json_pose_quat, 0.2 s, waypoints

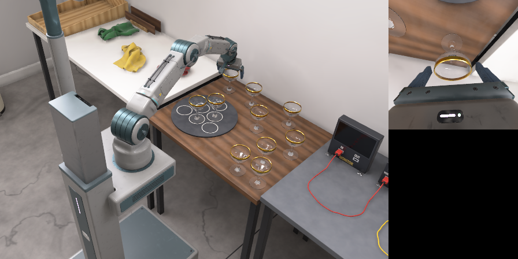R 829 134 102, 39 14 -91, -34 94 0, 110. Base. Camera -602 -916 1220, 56 51 -65, 69 -73 3
{"arm": {"position": [0.829, 0.134, 0.102], "rotation": [0.211, -0.171, 0.962, 0.037], "gripper": 0.110}, "base": [0.000, 0.000, 0.000]}

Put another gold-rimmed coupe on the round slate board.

{"arm": {"gripper": 0.071}}
